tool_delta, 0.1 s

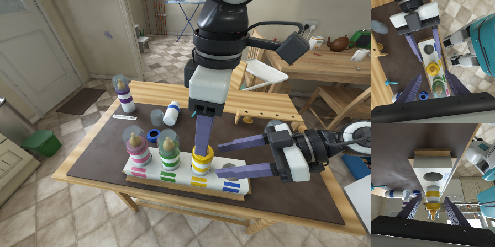R 98 343 200, -84 52 14, -24 -14 -96, 74. L 44 251 209, 0 100 0, -29 0 -96, 76. Base. Head 0 46. Camera 1310, 0 72 70, 100 0 0

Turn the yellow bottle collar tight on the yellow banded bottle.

R505499503500493483500 L500500501500500500500 B500500500
